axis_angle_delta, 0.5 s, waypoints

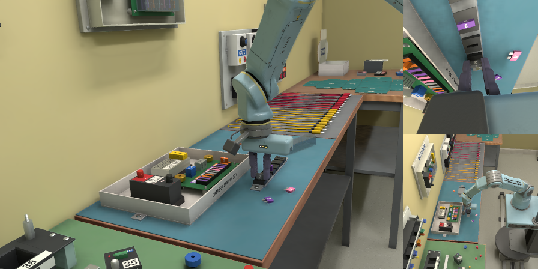R 509 106 25, 0 0 -100, -100 1 0, 17. Base. Camera 230 855 342, 47 -84 -27, -88 -47 -6

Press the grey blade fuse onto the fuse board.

position: 2.8 0.9 3.6; rotation: 0.10 0.41 0.91 0.7; gripper: 0.0
base: 0.0 -0.1 0.0
